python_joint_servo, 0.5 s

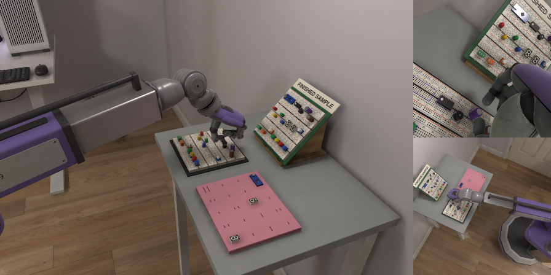R joints -32 96 169 -12 -61 20, 706 381 849, 0 0 -100, 97 24 0, 5, tips 18 30 104, 18 65 105, 7 34 79, -9 31 76, -17 31 66. Torso joints 480. Camera 597 -387 1379, 5 83 -56, 100 -7 -1
arm.servo_j([-0.550, 1.679, 0.169, -0.210, -1.062, 0.354])
arm.gripper.move(0.005)
arm.move_thumb(0.018, 0.030, 0.104)
arm.move_index(0.018, 0.065, 0.105)
arm.move_middle(0.007, 0.034, 0.079)
arm.move_ring(-0.009, 0.031, 0.076)
arm.move_little(-0.017, 0.031, 0.066)
torso.move(0.480)

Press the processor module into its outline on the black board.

arm.servo_j([-0.374, 1.689, 0.163, -0.063, -1.045, 0.108])
arm.gripper.move(0.010)
arm.move_thumb(0.018, 0.027, 0.104)
arm.move_index(0.018, 0.068, 0.105)
arm.move_middle(0.006, 0.037, 0.087)
arm.move_ring(-0.009, 0.031, 0.077)
arm.move_little(-0.018, 0.033, 0.070)
